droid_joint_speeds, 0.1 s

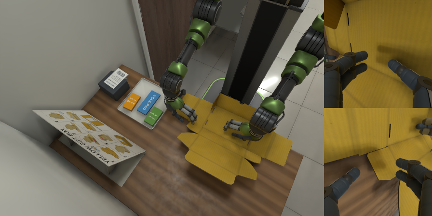R joints -4 14 65 2 -71 -88, 560 -96 49, 9 67 -74, -10 74 66, 61, tips 0 -40 146, 12 38 146, -12 38 146. L joints -5 8 71 -3 -80 -86, 497 101 33, -2 -61 -79, 3 79 -61, 35, tips 0 26 145, 12 -26 146, -12 -26 146. Torso joints 835. Base. Camera 930 103 979, -34 -32 -88, -55 83 -9

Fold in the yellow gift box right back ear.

[-0.19, 0.17, -0.25, -0.02, 0.16, 0.13, 0.51, 0.000, 0.000, 0.000, 0.000, 0.000, 0.000, 0.000, 0.000, 0.000, 0.00, 0.00, 0.01, 0.00, 0.00, 0.00, 0.55, 0.000, 0.000, 0.000, 0.000, 0.000, 0.000, 0.000, 0.000, 0.000, 0.000, 0.000, 0.000, 0.00]
